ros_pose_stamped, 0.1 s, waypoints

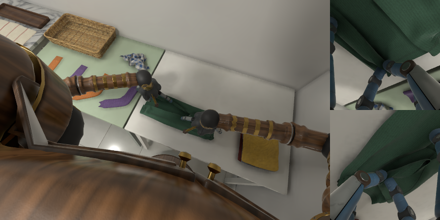R 444 -66 37, 25 0 -97, 97 1 25, 0, tips 0 -8 179, 115 0 177, 0 12 179, -116 0 177. L 529 283 32, 25 0 -97, -97 0 -25, 0, tips 0 8 179, 121 0 176, 0 -11 182, -115 0 177. Base. Camera 91 24 916, 38 15 -91, 37 -93 0
right_pose: {position: {x: 0.4440, y: -0.0658, z: 0.0368}, orientation: {x: 0.700, y: 0.703, z: 0.088, w: 0.089}}
right_gripper: {position: 0.0000}
right_thumb: {thumb_x: 0.0000, thumb_y: -0.0076, thumb_z: 0.1794}
right_index: {index_x: 0.1154, index_y: 0.0000, index_z: 0.1769}
right_middle: {middle_x: 0.0001, middle_y: 0.0116, middle_z: 0.1793}
right_ring: {ring_x: -0.1156, ring_y: 0.0000, ring_z: 0.1773}
left_pose: {position: {x: 0.5292, y: 0.2826, z: 0.0317}, orientation: {x: -0.702, y: 0.701, z: -0.090, w: 0.090}}
left_gripper: {position: 0.0000}
left_thumb: {thumb_x: 0.0000, thumb_y: 0.0076, thumb_z: 0.1789}
left_index: {index_x: 0.1206, index_y: -0.0001, index_z: 0.1755}
left_middle: {middle_x: 0.0000, middle_y: -0.0111, middle_z: 0.1816}
left_ring: {ring_x: -0.1151, ring_y: 0.0000, ring_z: 0.1772}
base: {forward: 0.0000, left: 0.0000, turn_left: 0.000}

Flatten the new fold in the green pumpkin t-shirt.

right_pose: {position: {x: 0.4422, y: -0.0665, z: 0.0328}, orientation: {x: 0.699, y: 0.703, z: 0.090, w: 0.095}}
right_thumb: {thumb_x: 0.0000, thumb_y: 0.0180, thumb_z: 0.1616}
right_middle: {middle_x: 0.0002, middle_y: -0.0242, middle_z: 0.1532}
right_ring: {ring_x: -0.1155, ring_y: 0.0000, ring_z: 0.1774}
left_pose: {position: {x: 0.5257, y: 0.2826, z: 0.0280}, orientation: {x: -0.701, y: 0.701, z: -0.091, w: 0.092}}
left_thumb: {thumb_x: 0.0000, thumb_y: -0.0174, thumb_z: 0.1619}
left_index: {index_x: 0.1204, index_y: -0.0001, index_z: 0.1757}
left_middle: {middle_x: -0.0001, middle_y: 0.0286, middle_z: 0.1507}
left_ring: {ring_x: -0.1152, ring_y: 0.0000, ring_z: 0.1771}
base: {forward: 0.0000, left: -0.0005, turn_left: 0.000}
